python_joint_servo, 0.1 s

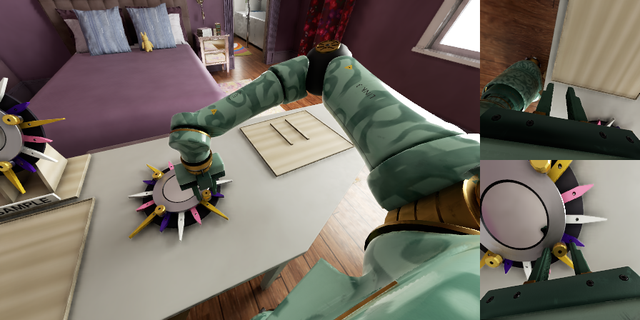R joints 117 34 -112 113 -113 85 -115, 487 -135 49, 0 0 -100, -21 -98 0, 35. L joints 99 67 -67 132 145 -130 7, 414 277 163, -1 0 -100, 96 -27 -1, 24. Torso joints 171. Base. Head -37 46. Camera 211 -48 467, 55 -42 -72, -60 -80 0
right.servo_j([2.043, 0.594, -1.960, 1.968, -1.976, 1.483, -2.014])
right.gripper.move(0.035)
left.servo_j([1.723, 1.164, -1.176, 2.298, 2.539, -2.276, 0.124])
left.gripper.move(0.024)
torso.move(0.171)
base.move(0.000, 0.000, 0.000)
head.move(-0.645, 0.804)

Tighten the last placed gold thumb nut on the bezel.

right.servo_j([2.084, 0.581, -2.012, 1.969, -1.934, 1.431, -2.511])
